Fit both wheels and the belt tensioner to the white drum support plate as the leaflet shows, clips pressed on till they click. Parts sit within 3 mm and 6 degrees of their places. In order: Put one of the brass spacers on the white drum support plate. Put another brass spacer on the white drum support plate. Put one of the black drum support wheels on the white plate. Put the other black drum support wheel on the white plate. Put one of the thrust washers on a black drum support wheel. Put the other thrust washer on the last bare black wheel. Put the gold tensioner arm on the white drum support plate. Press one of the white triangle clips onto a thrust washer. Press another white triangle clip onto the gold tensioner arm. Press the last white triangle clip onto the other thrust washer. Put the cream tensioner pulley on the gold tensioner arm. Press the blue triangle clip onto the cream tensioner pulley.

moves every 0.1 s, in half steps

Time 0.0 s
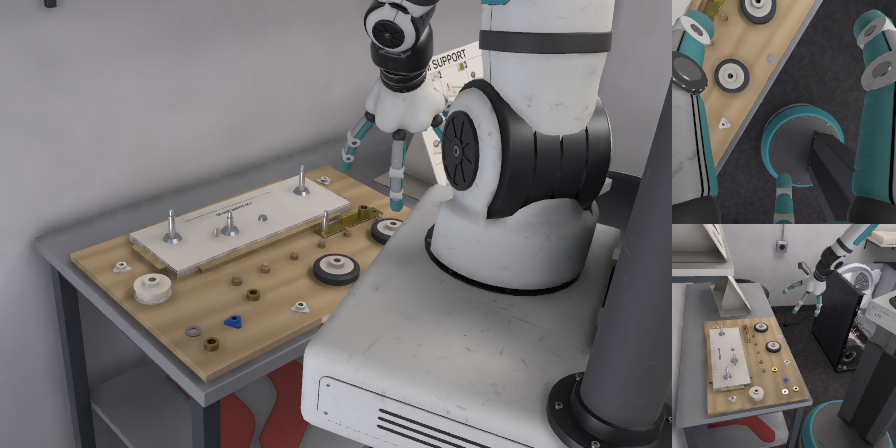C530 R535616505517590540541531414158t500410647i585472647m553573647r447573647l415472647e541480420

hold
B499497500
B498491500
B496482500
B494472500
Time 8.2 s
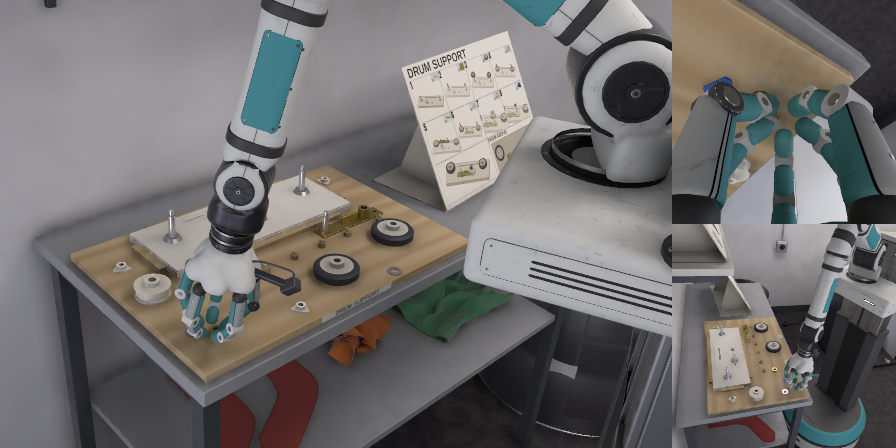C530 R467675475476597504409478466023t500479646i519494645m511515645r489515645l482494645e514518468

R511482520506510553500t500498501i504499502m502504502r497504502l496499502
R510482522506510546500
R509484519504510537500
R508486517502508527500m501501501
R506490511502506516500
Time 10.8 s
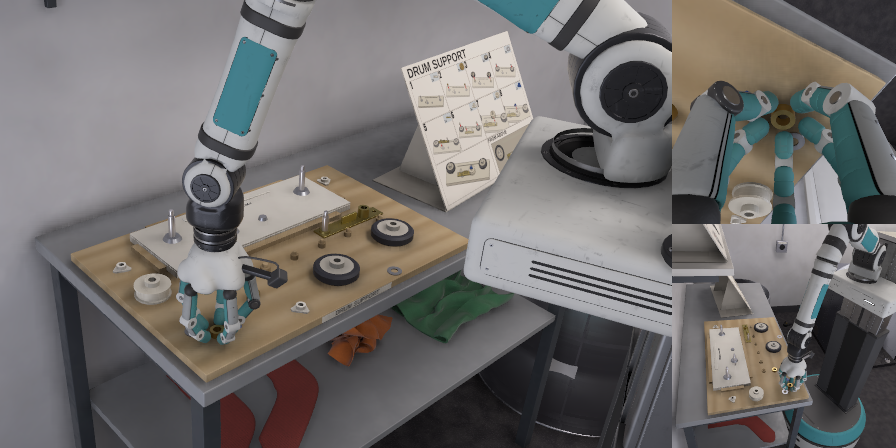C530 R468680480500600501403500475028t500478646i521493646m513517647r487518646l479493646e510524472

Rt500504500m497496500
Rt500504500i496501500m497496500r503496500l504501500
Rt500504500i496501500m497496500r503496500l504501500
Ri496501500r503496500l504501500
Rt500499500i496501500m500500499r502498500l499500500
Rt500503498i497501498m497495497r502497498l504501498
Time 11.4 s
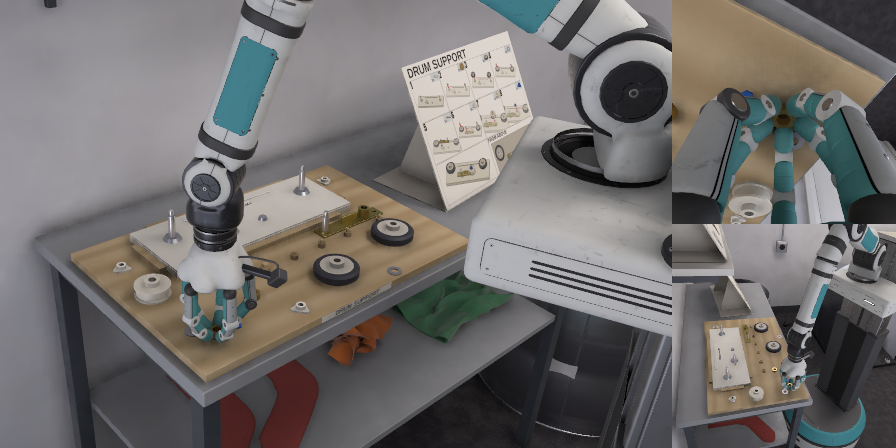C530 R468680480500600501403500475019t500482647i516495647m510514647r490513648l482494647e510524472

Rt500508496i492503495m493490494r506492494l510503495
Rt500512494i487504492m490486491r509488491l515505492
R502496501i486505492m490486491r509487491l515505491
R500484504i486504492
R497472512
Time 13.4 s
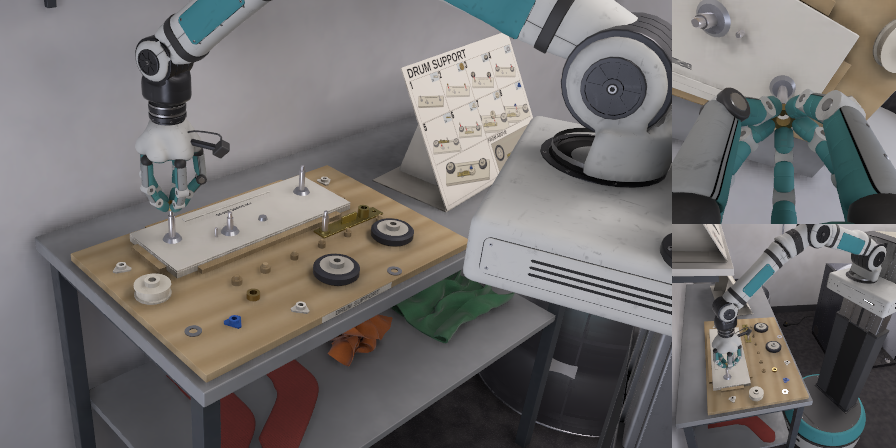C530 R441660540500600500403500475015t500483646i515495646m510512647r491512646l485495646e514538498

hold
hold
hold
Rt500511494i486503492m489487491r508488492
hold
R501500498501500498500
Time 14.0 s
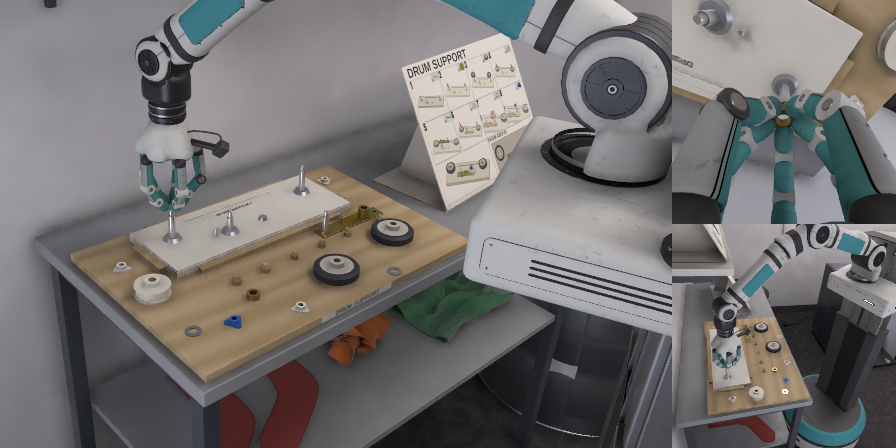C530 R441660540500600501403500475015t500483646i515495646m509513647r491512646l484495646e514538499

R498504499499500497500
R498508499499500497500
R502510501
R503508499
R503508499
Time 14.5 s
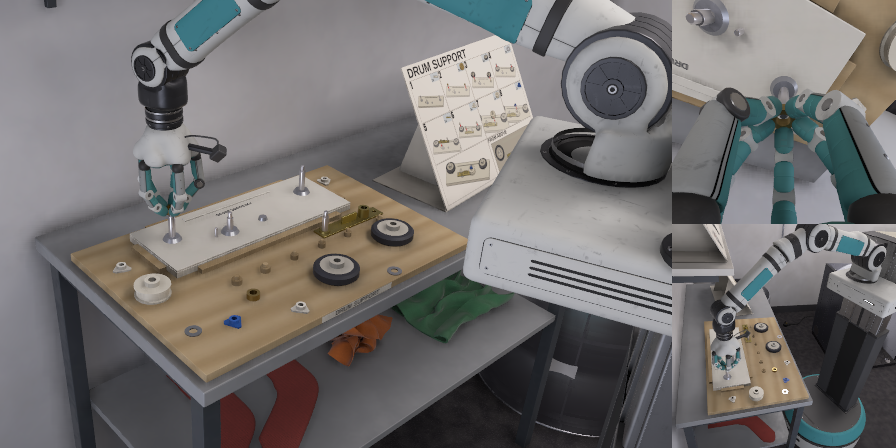C530 R440663540502600500403502475015t500483646i515495646m509513647r491512646l484495646e513541499

R503510499
R503510499
R502508501
R502508501
R502508501
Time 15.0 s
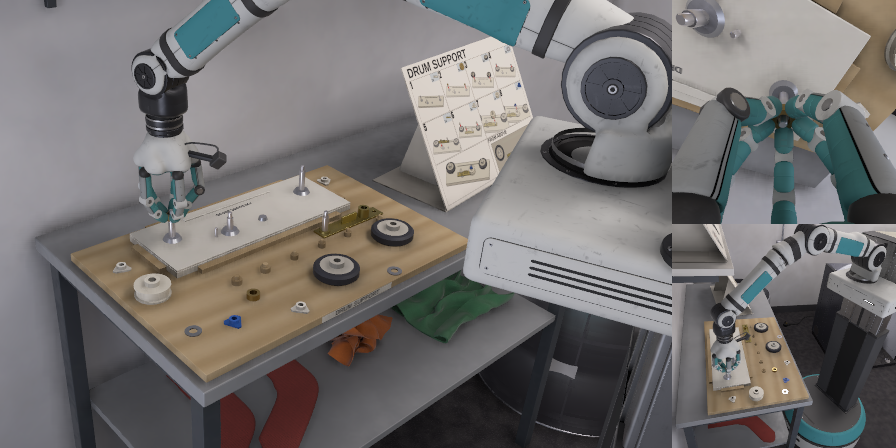C530 R440666540502600500403502475015t500483646i515495646m509513647r491512646l484495646e512544499

R503510499
R503510499
R503510499
R502508501
R502508501
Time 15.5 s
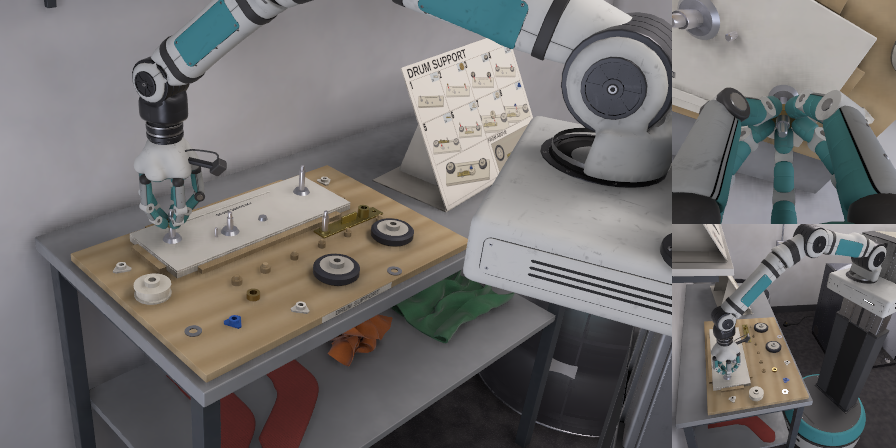C530 R440669540502600500403502475015t500483646i515495646m509513647r491512646l484494646e512546499

R503508499
R503510499
R503510499
R503510499
R502508501
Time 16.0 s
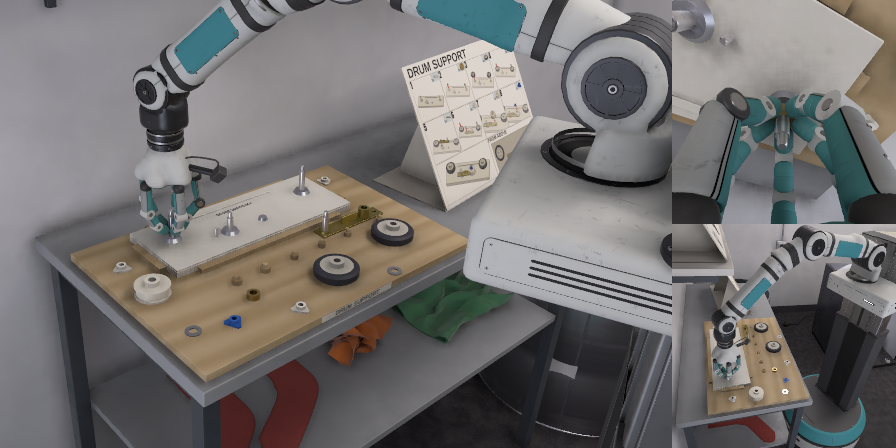C530 R440672540502600500403502475015t500483646i515495646m509513647r491512646l484494646e511548499

R502508501
R503508499
R503510499l513507492
hold
hold
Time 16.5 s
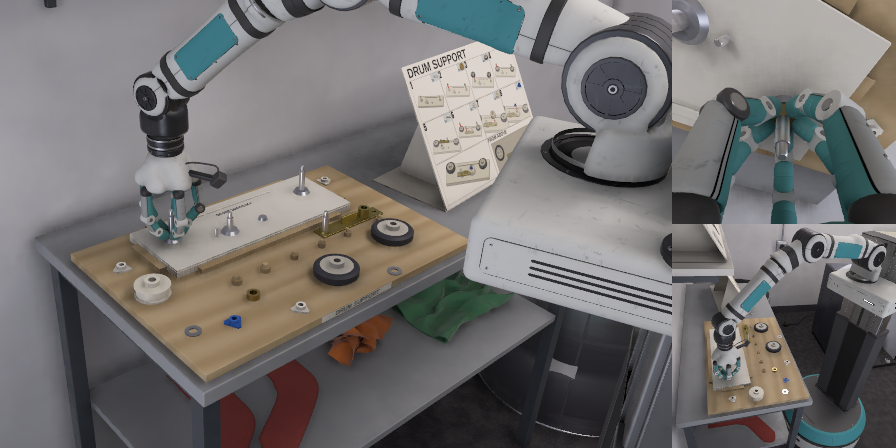C530 R440674540502600500403502475015t500483646i515495646m509513647r491512646l484495646e511550500

hold
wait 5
R503498499t500506497i492501496m495493495r504494496l507503496
R503496499t500501500i499500500m500499500r500499500l501500500
R503490499t500499500i501500500m500501500r500501500l499500500
R503480499m500501500
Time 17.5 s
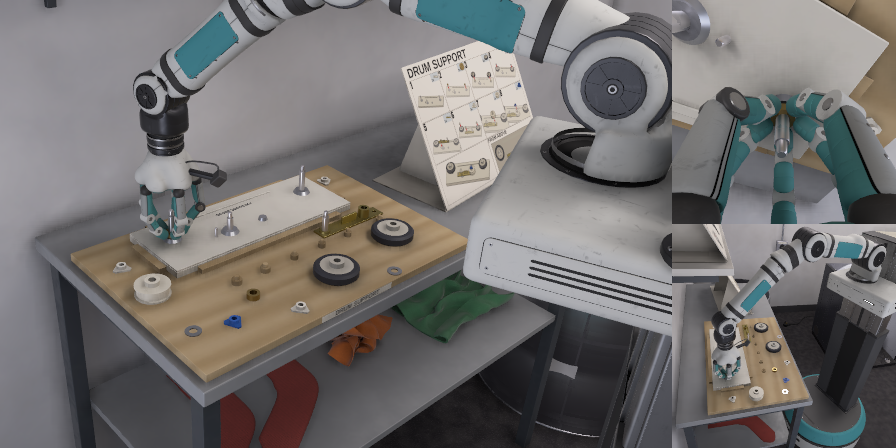C530 R440673539502600500403502475019t500482647i516495647m510514648r490513647l482494647e511550500

R503464499t500499499i501500499m500501499r500500499l500500499
R503452499m501501499r500501499l499500499
R507446494502500505500t500495499i505498500m503504499r497504499l496499499
R516450487504500511500t500494500i505498501m504505500r496506500l494498500
R530460476508500517500t500496501i505498501l496499501
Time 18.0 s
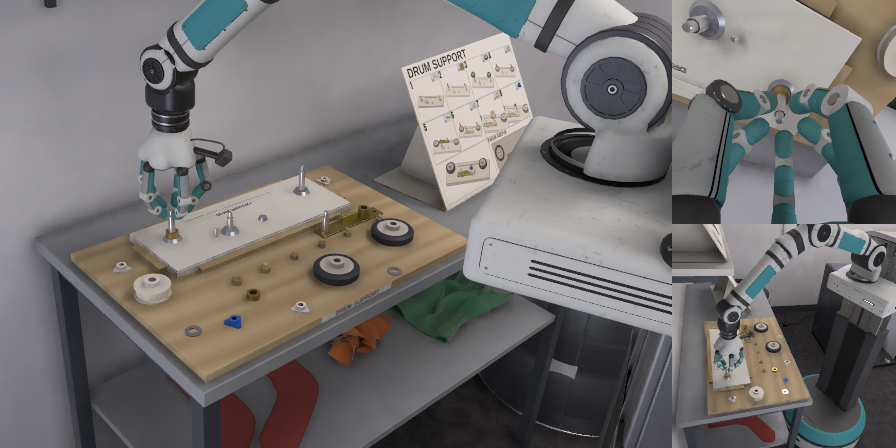C530 R442661538496600503403497475029t500476646i520493646m513518646r487518646l478493646e514537498

R544474464512500523500
R556486452513500525500
R562496446514498528500
R569506441515498530500
R578512436514500532500
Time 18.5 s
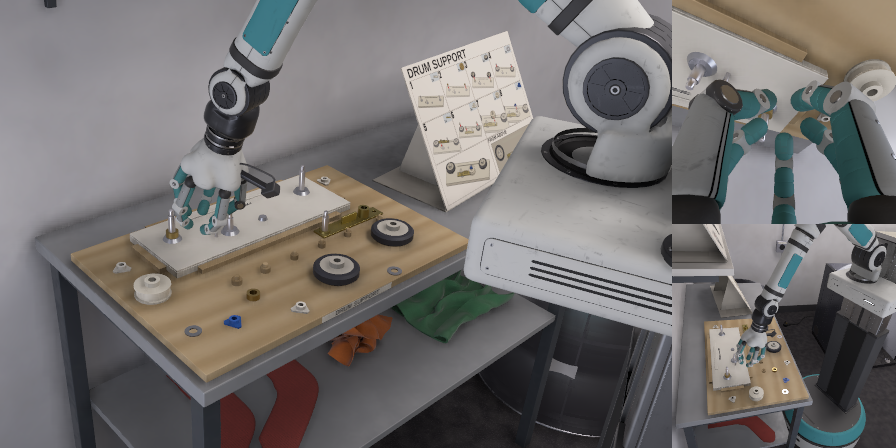C530 R458660524470594516407475473032t500476647i523492647m514519647r486520646l477493647e523515491

R582518431513500532500
R583524429511500529500
R574526434508500523500
R565526445505500518500
R548528460503498512500
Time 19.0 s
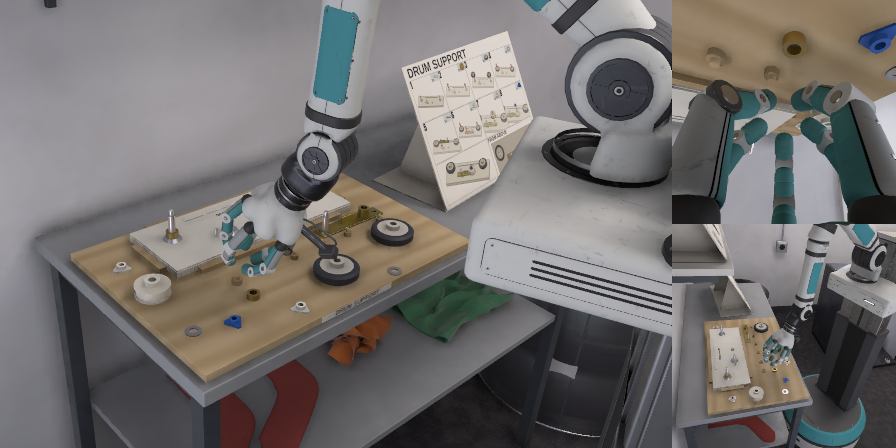C530 R477667507451584523414458470032t500476647i523492647m514519647r486520646l477493647e523513487

R533528473501498507500
R519520486
hold
hold
hold
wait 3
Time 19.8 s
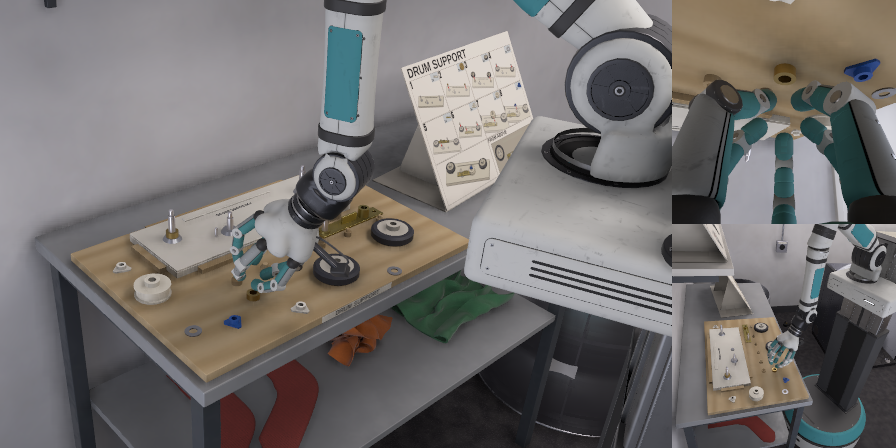C530 R479670505449583523415456469032t500476647i523492647m514519647r486520646l477493647e520517487

hold
R501502503496500494500
R501504503495500487500
R501504503491500481500
R500506500489500476500
R498508504488500473500
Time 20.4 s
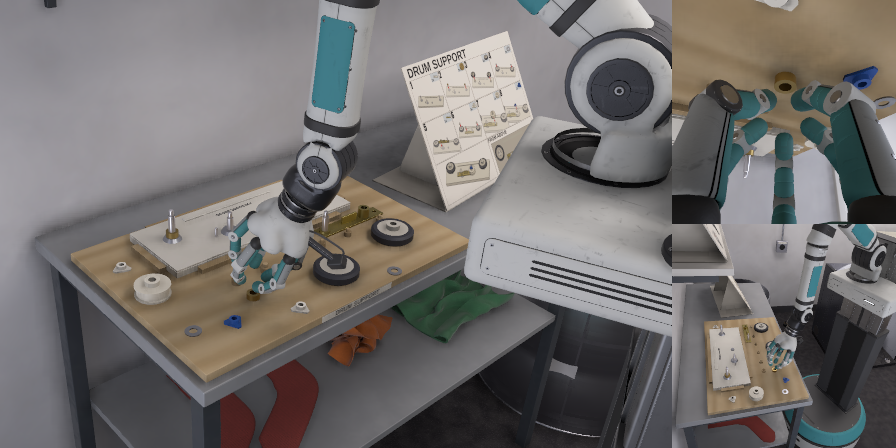C530 R479672505461590517410466472032t500476647i523492647m514519647r486520646l477493647e521515487

R499510502486500472500
R500512504487502470500
R500512504487500470500
R499512502488500473500
R500512500487500475500
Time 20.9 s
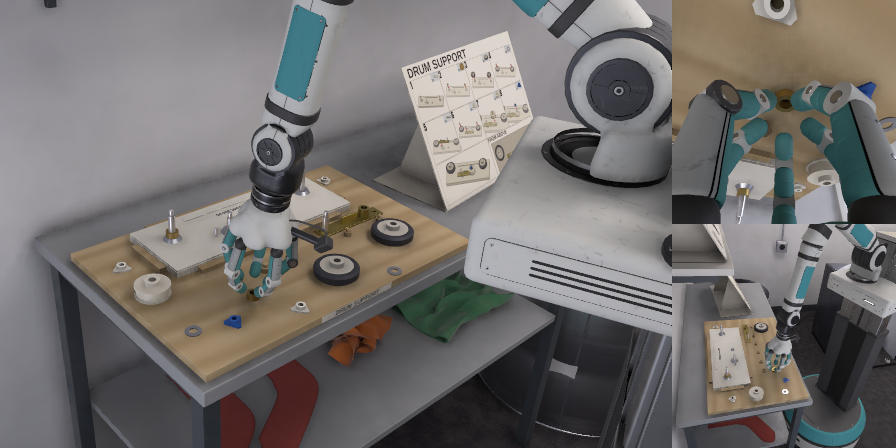C530 R479676505486599506404488475032t500476647i523492647m514519647r486520646l477493647e520518487

R499510502490500478500
R501510503493500482500
R502512501496500489500
R502514501497500497500
R502510501
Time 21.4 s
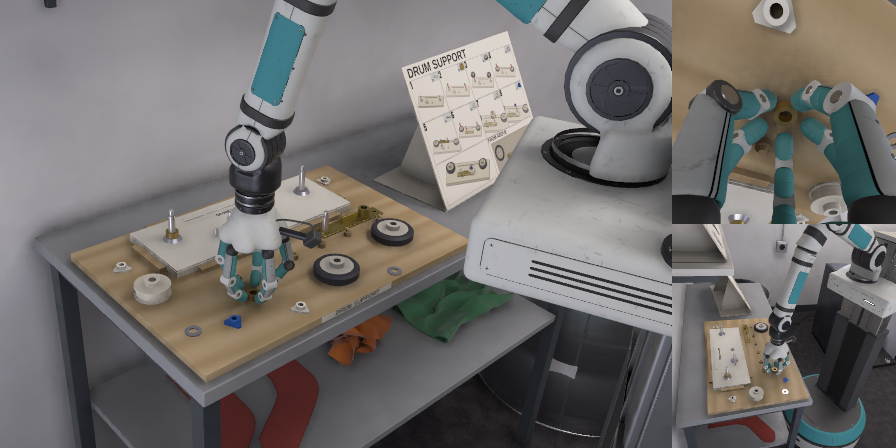C530 R479679505500600500403500475032t500476647i523492647m514519647r486520646l477493647e517523489

hold
hold
hold
Rt500504500i496501500m498497500r502498500l504501500
Rt500506500i495502500m497496500r502496500l505501500
Rt500506500i495502500m497496500r502496501l505501500
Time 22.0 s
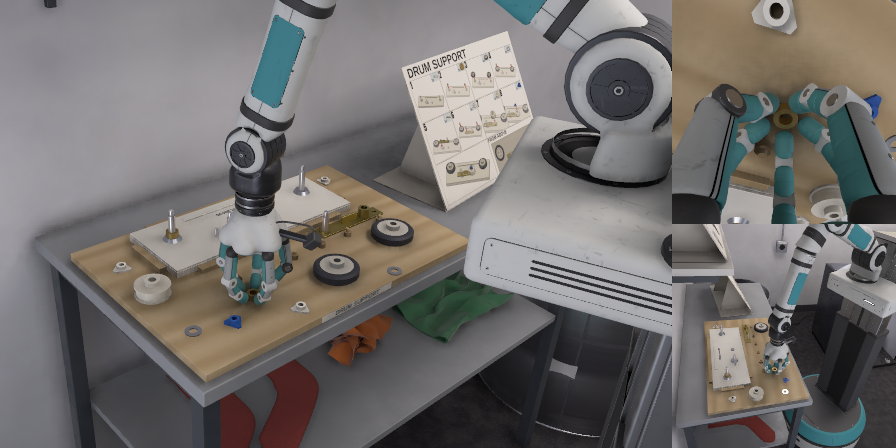C530 R479680505500600500403500475025t500480647i519494647m512517647r487517647l480494647e516523489

Rt500506500i495502500m497495500r503496500l505502500
Rt500506500i495502500m497495500r503496500l505502500
Rt500502500i494502500m499499500r504495500l506502500
Rt500500499i499500499r501499499l506502499
Rt500506497i493502496m495493496r504495496l506502496
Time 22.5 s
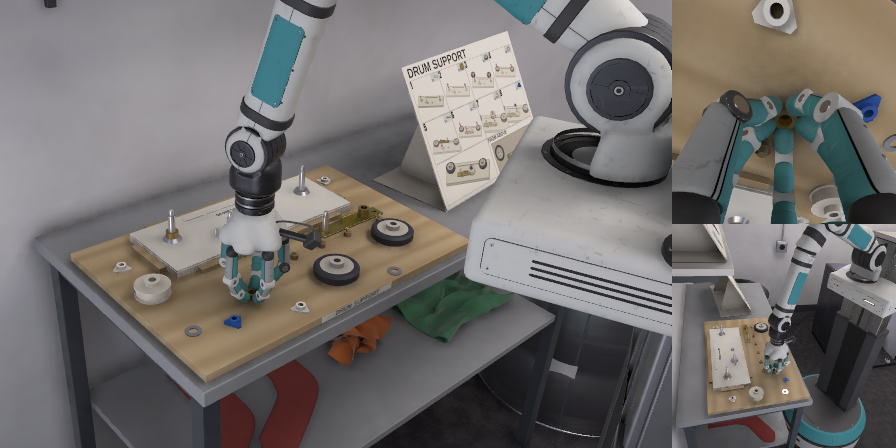C530 R479680505500600500403500475019t500483647i516495648m511515648r489515648l485495648e516523489

Rt500511495i488504493m492488493r507491493l511503493
Ri487504493r507490494
R504492502m492489493
R504478506i489505493
R508470523l511502494
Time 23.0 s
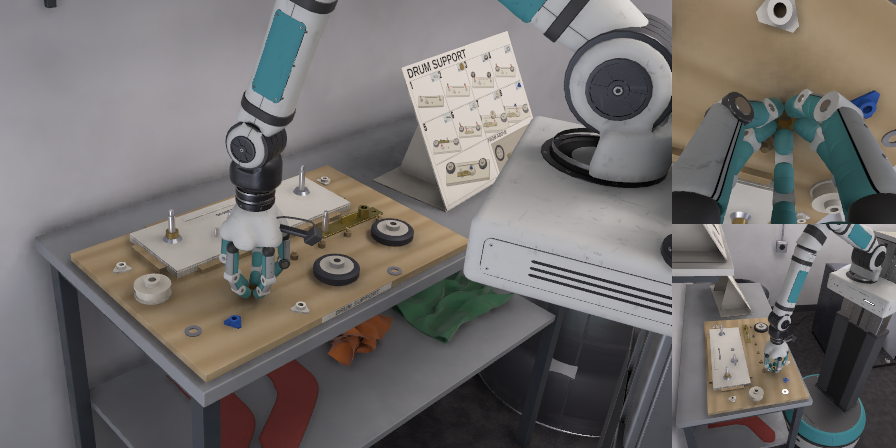C530 R480677506500600500403500475017t500485647i515495647m510514647r490514647l485496647e517522489

R511468550
R516470574
R519470593
R522470601
R521470603
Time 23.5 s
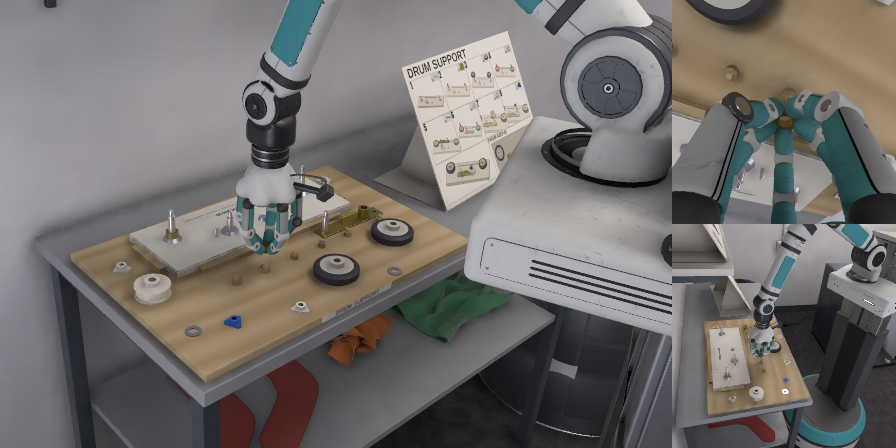C530 R484669529499600499403499475017t500486647i515495647m510514647r490514647l485496647e525518499

R522472601
R522474601
R521476603
R521476603
R521478603
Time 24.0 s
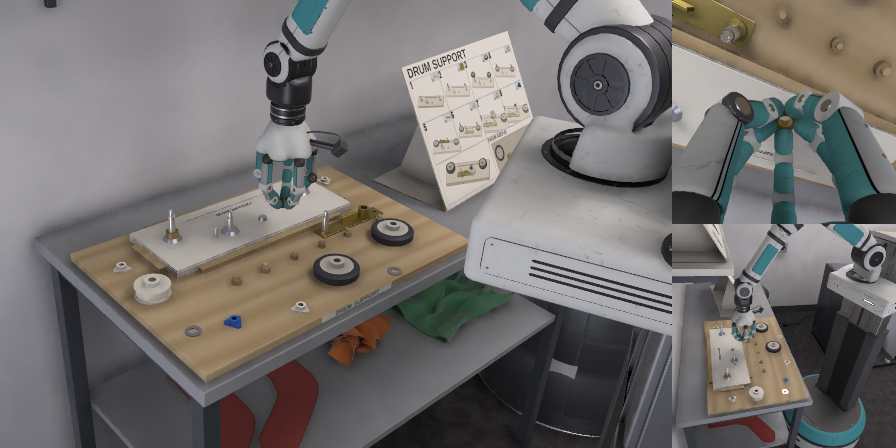C530 R489663557500600499403499475017t500486647i515495647m510514647r490514647l485496647e533520510

R521478603m492488493r508491494
R522480601i490505495
R520482600
R520488591
R518492580
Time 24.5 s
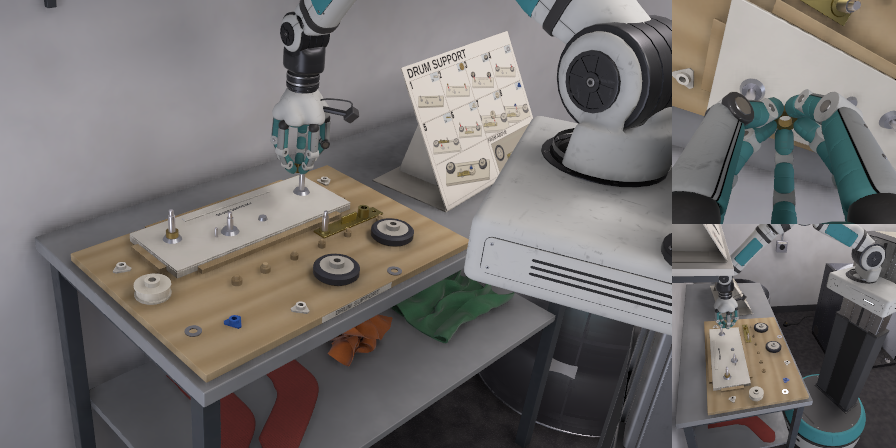C530 R494659583500600499403499475017t500485647i515495647m510514647r490514647l486496647e539528521

R512498562
R508506543i489506494
R506508522
R503504508
hold
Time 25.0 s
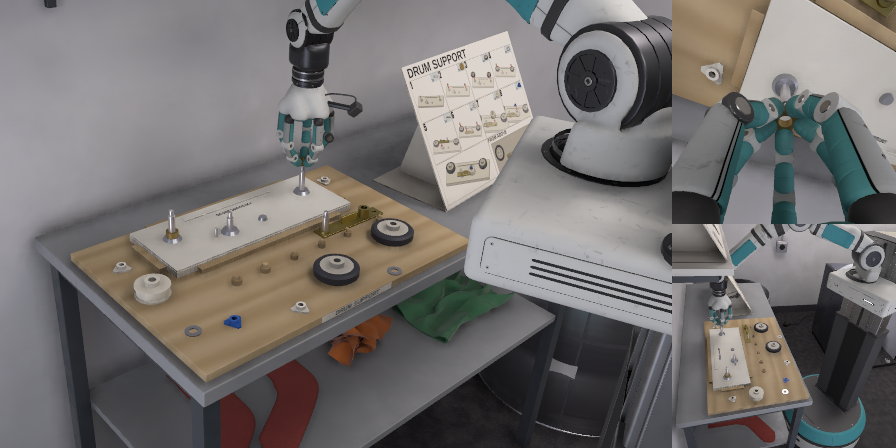C530 R495661592500600499403499475017t500485647i515495647m510514647r490514647l486496647e541535526

hold
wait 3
R500496496
hold
R502496496
hold
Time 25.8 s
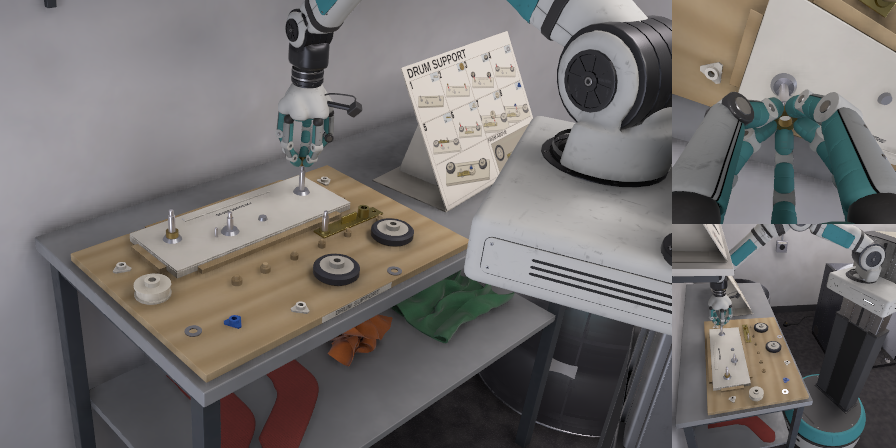C530 R495660591500600500403500475017t500485647i515495647m510514647r490514647l486496647e541534525

hold
hold
R503502499
R503504499t500508496i489507493l511501494
R503506499
R501508498
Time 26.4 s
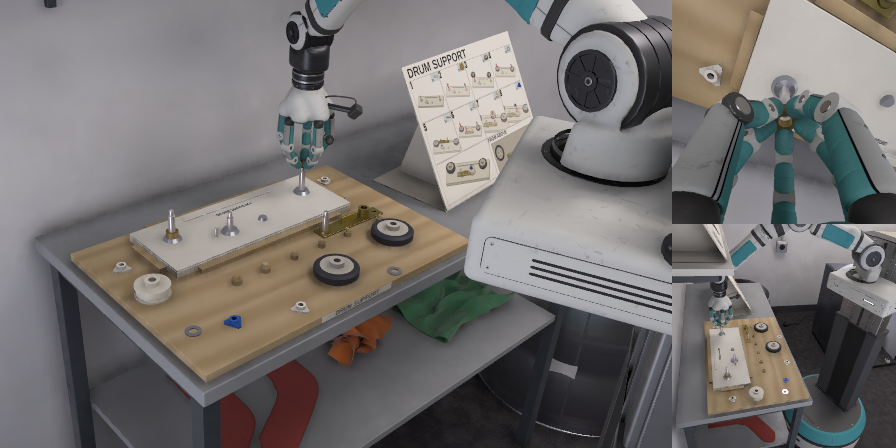C530 R495662592500600500403500475017t500485647i515496647m510514647r490514647l486496647e541535526

R501510498
R501508498
R501508498
R501510498
R502510496
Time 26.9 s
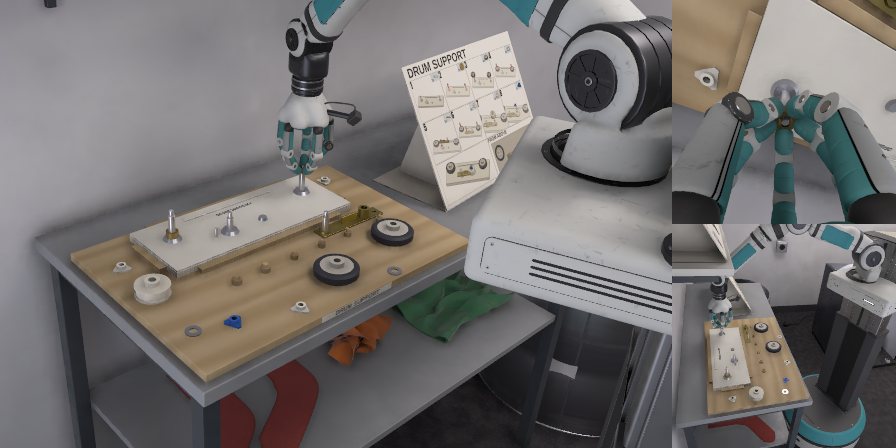C530 R495665592500600500403500475017t500485647i515496647m510514647r490514647l486496647e540537526

R501508498
R501508498
R501510498
R501510498
R501510498
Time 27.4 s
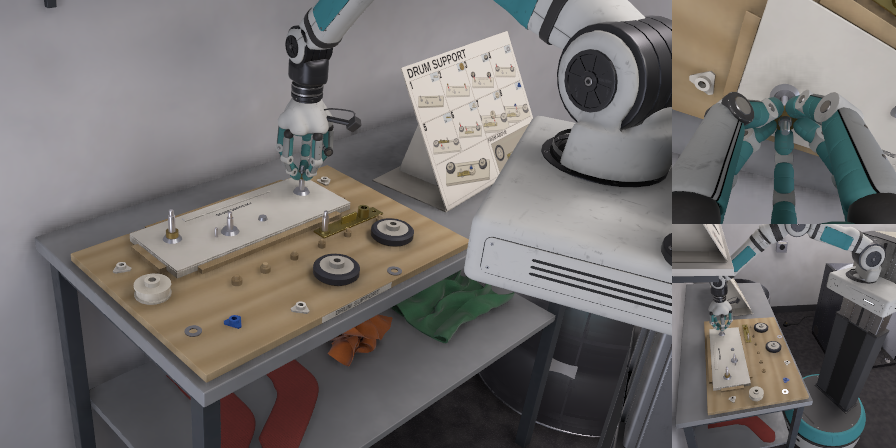C530 R495668592500600500403500475017t500485647i515496647m510514647r490514647l486496647e540539527

R501508498
R501508498
R501508498
R501510498
R501510498
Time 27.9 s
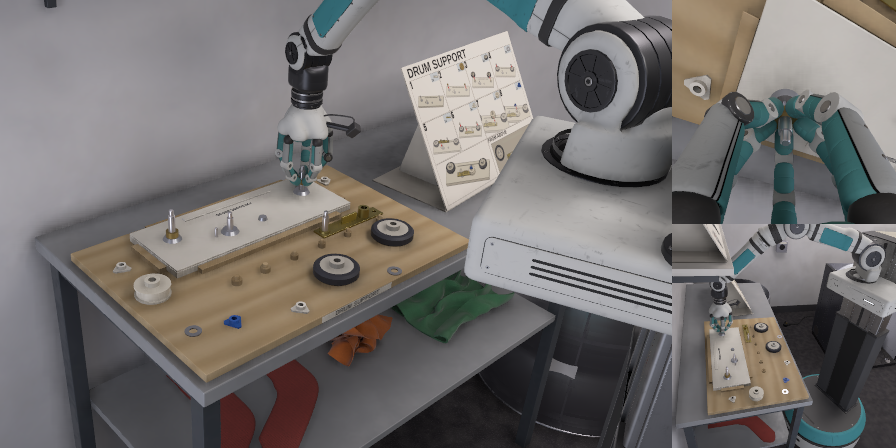C530 R495671592500600500403500475017t500485647i515496647m510514647r490514647l486495647e539542528

R501510498
R501510498
R501508498
R501508498
R501508498i489506493m492487492l510503494
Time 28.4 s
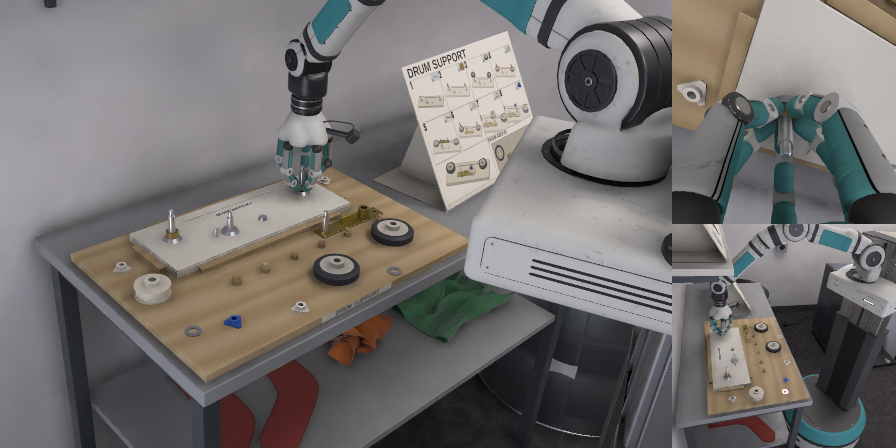C530 R495674592500600500403500475017t500485647i515496647m510514647r490514647l486496647e539544528

hold
R501500498
Rt500509495i488506492m491486491r509490493l512503493
Ri487507492r509489493l513503493
Rt500508496i489505494m493489493r508491494l510502494
Rt500503499i496502498m498496498r503497498l504501498
R501498498t500499500i501500500m500501500r500501500l499500500
Rm500501500
Rt500499500i501500500m500501500r499501500l499500500
Rm501501500
Rt500497500i503500500m502502500r498503500l497499500
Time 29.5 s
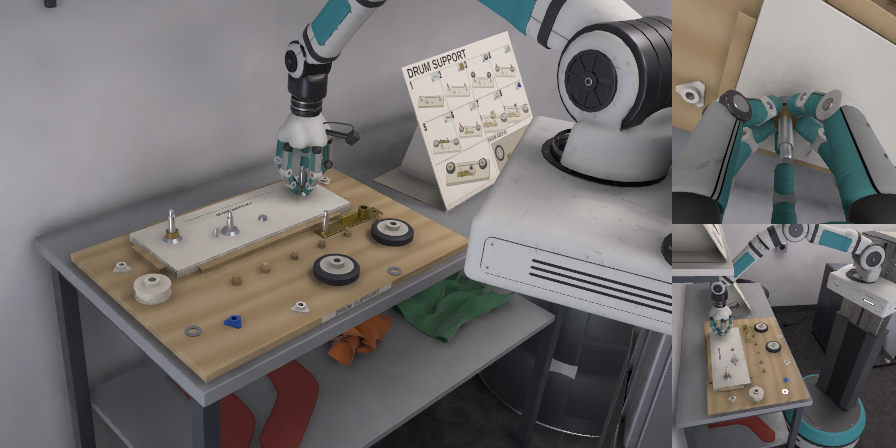C530 R495674592500600500403500475021t500483648i517494647m511516648r489516647l484495647e539545528

Rt500492499i506498499m504504499r496505500l494498500
Rt500490499i509497499m505506499r495507500l491497500
Rt500490500i510497500m506508500r494508500l490496500
Rt500490500i510497500m506509500r494509500l489496500
Rt500490500i510496500m506509500r493509500l489496500
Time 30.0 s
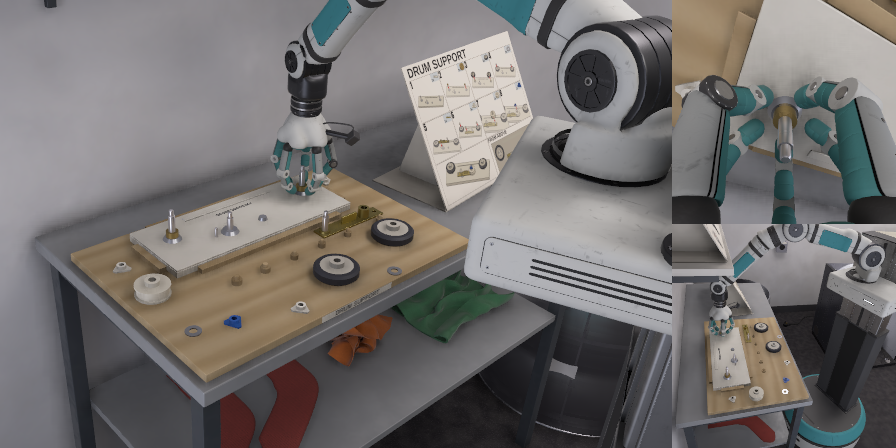C530 R495675592500600500403500475044t500470647i528491646m518524647r482525647l472491647e539545528

Rt500490500i511496500m506509500r493510500l489496500
Rt500490500i511496500m507509500r493510500l489496500
Rt500489500i511496500m507509500r493510500l489496500
Rt500489500i511497500m507509500r493509500l489496500
Rt500490500i510497500m506509500r494508500l490497500
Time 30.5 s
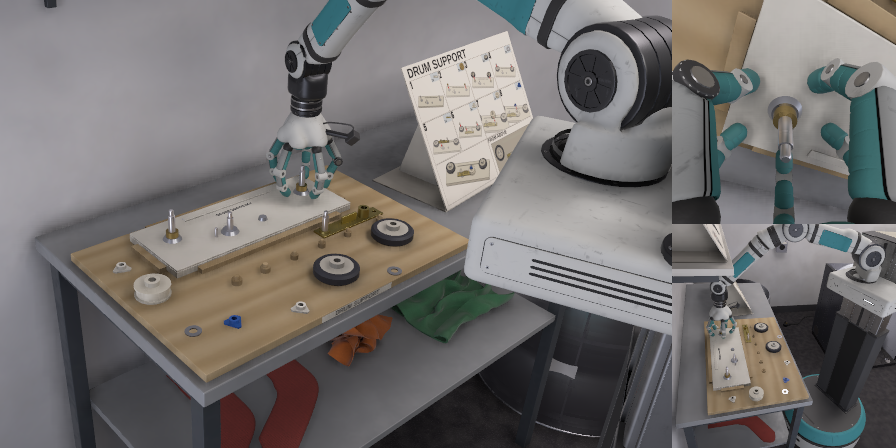C530 R495675592500600500403500475079t500453647i544486646m527538647r472539647l456486647e539545528

Rm504506500
Rr499502500
hold
R502496496
R502490496
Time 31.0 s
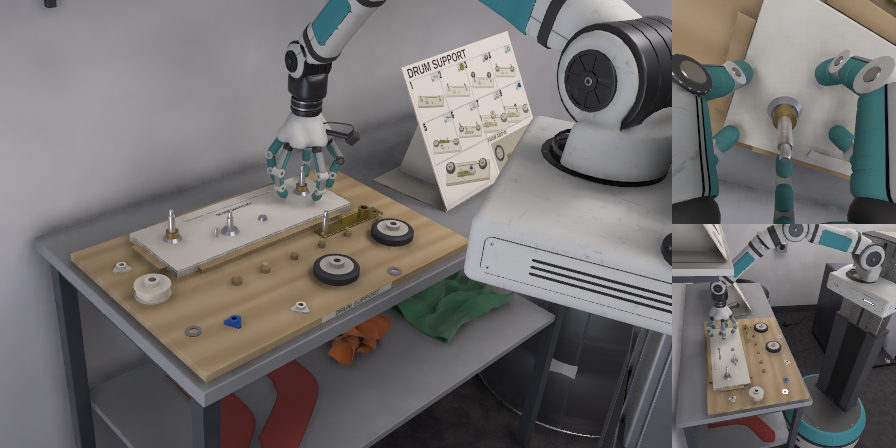C530 R495674591500600500403500475091t500447647i550484646m531543647r468544647l450484647e539544528

R501480498
R503466499
R503452499
R507448494504500502500
R513450486508500506500
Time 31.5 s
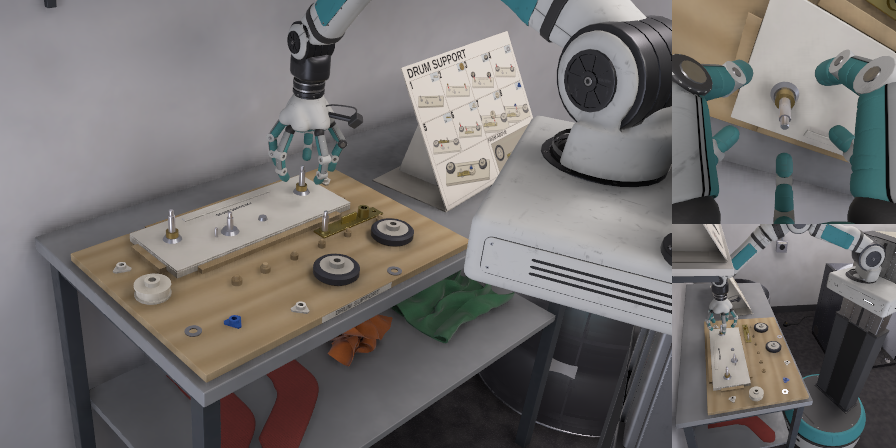C530 R496664591498600502403499475091t500447647i550484646m531543647r468544647l449484647e540536526

R531462470515502511500
R548474455522502514500
R560488441528502516500
R567498435530504517500
R574506430530504517500
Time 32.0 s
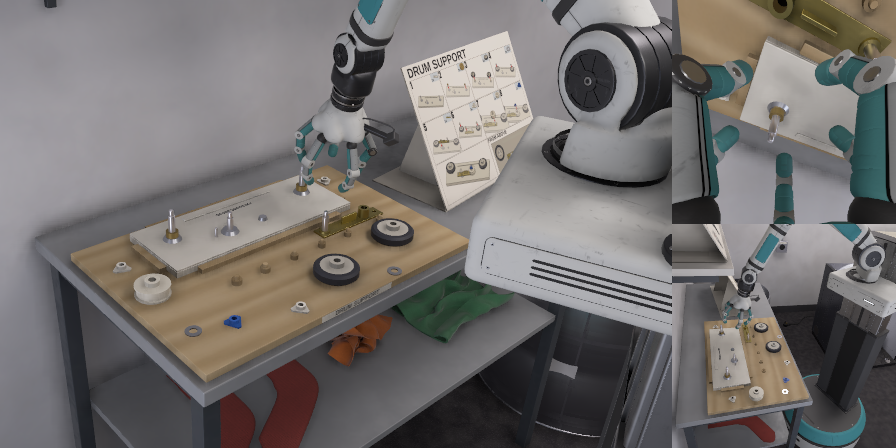C530 R510660578485596525403490476091t500447647i550484646m531543647r468544647l449484647e548515518

R576512424530504517500
R577516422528504516500
R582518426525504513500
R572518433519504511500
R559516443515504506500
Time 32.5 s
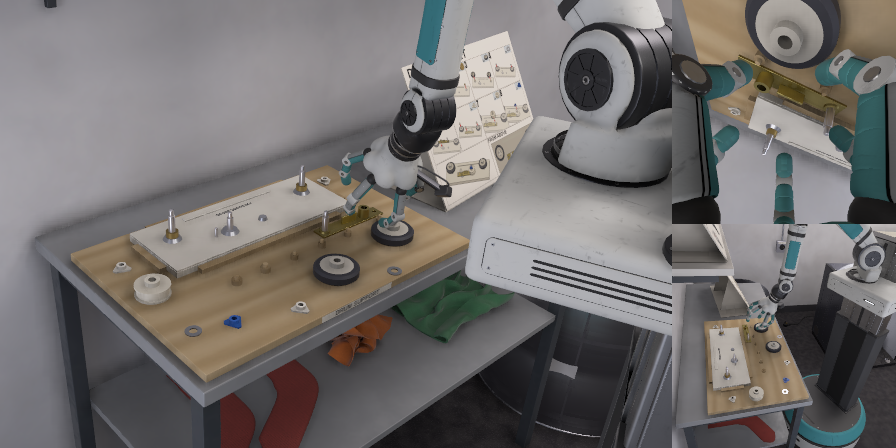C530 R530664560474585546404483477091t500447647i550484646m531543647r468544647l449484647e554510517

R545514456509502504500
R533510469506502501500
R519506482
hold
R503498499
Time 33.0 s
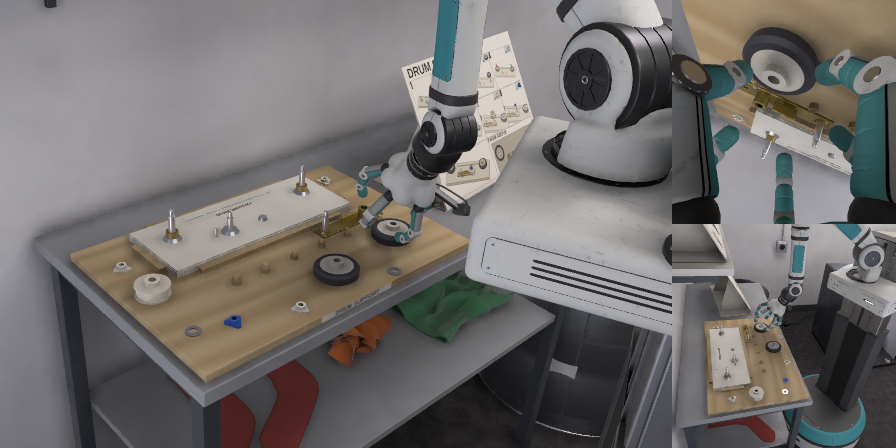C530 R536666554474583549404484477091t500447647i550484646m531543647r468544647l449484647e554513519

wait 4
R502500501
hold
hold
hold
R504502502493500497500
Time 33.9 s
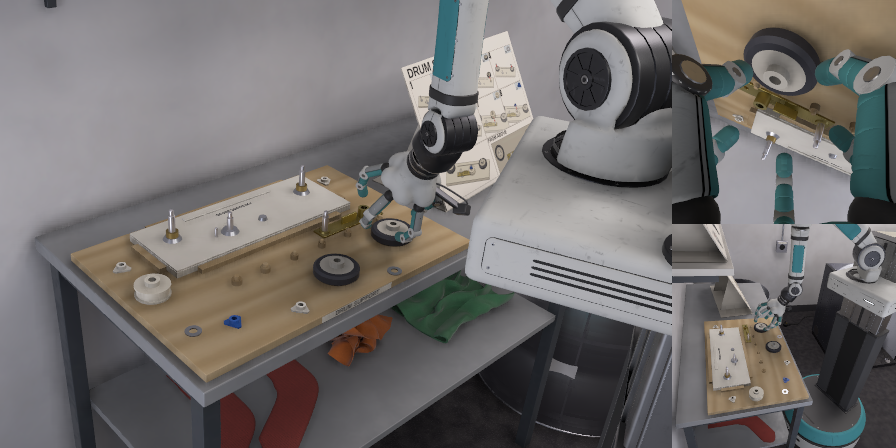C530 R536666555474583549404484477091t500447647i550484646m531543647r468544647l449484647e554513520

R504508506483500493500
R506512511477500488500
R505516513472500484500
R505518513469500482500
R507520514466500483500
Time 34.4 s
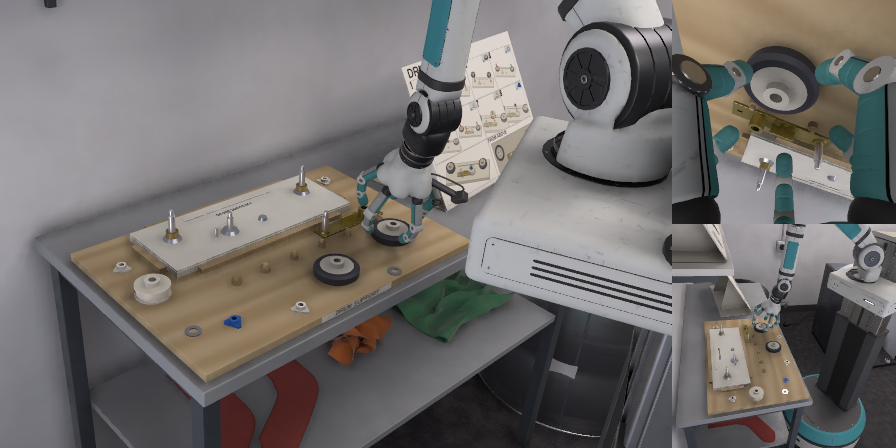C530 R537671557485594530402491480091t500447647i550484646m531543647r468544647l449484647e556512520

R509520515466500483500
R507522514468500484500
R504520511472500488500
R504518506478500491500
R504520502486500492500
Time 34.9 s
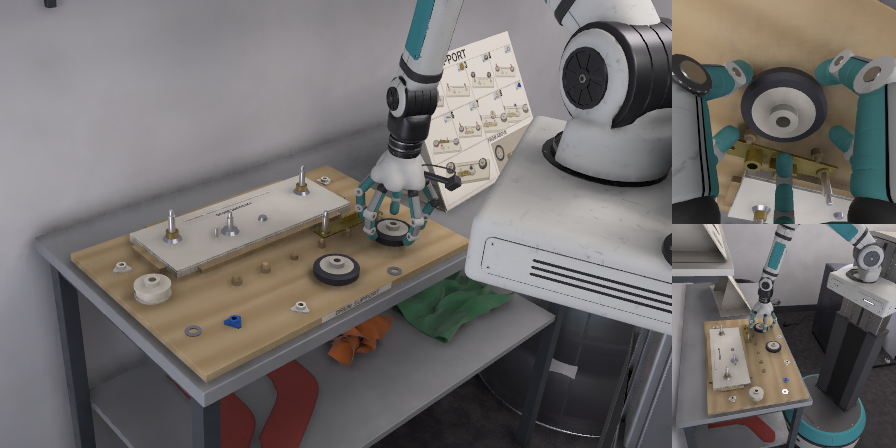C530 R539677560498600503402499482091t500447647i550484646m531543647r468544647l449484647e555519525

R503520499493500495500
R501512498498500499500
hold
hold
Rt500502500i498500500m499498500r501498500l502500500
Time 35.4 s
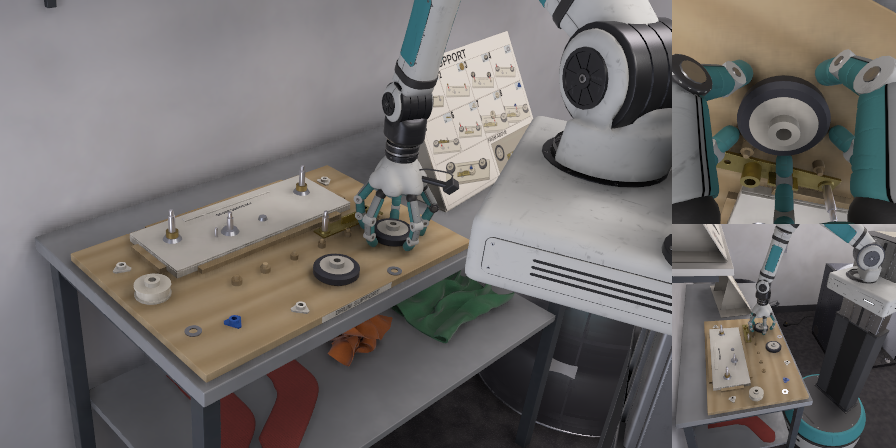C530 R539680560500600500402500482091t500447647i550484646m531543647r469544647l449484647e554522527

Rt500505500i495501500m497496500r503496500l505501500
Rt500505500m497496500r503496500
Rt500506500i496502500m497496500r503496500l505502500
Rt500506500i496502500m497496500r503495500l505502500
Rt500506500i496502500m497495500r503495500l505502500
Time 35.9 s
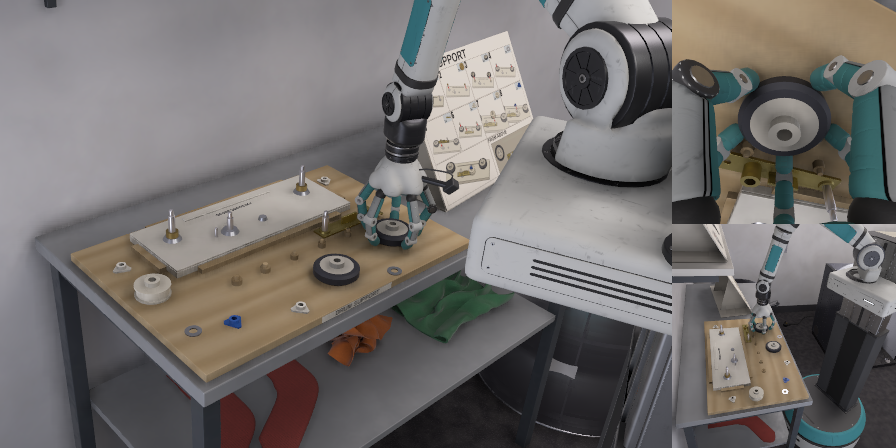C530 R539680560500600500402500482076t500455647i544486647m528538647r473538647l456486647e554522527

Rt500501500i495501500m500499500r503495500l505502500
Rt500504499i496501499m497496499r503496499l504501499
Rt500510497i489503497m492490497r507490497l511503497
Rt500515495i483506495m488484494r511485494l517506494
R501496498t500515495i481506494m488483493r512483493l519506494
R500486500i482506495m488483494r512484494
R499474502l518506495
R487462510
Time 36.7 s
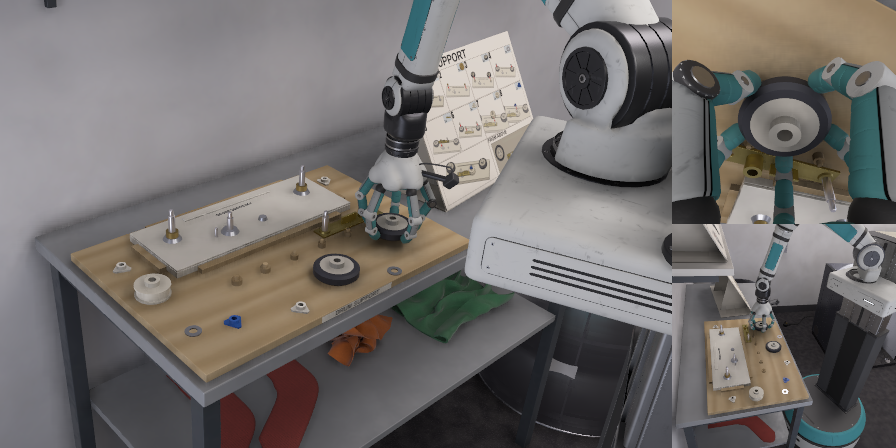C530 R538677560500600500402500482073t500456646i543486646m527537646r474536647l458486646e555520526

R472456520t500514496
R452454536
R437456545
R428458552
R423462556
